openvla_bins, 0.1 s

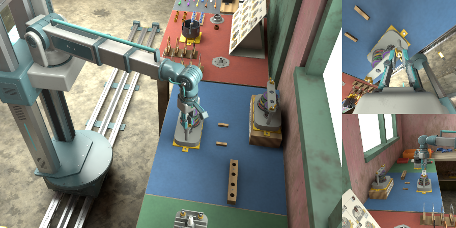R 64 34 1364, 0 70 71, -80 42 -42, 15. Camera 1134, 0 -70 -72

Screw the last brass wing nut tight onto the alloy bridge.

128 128 128 128 140 140 18
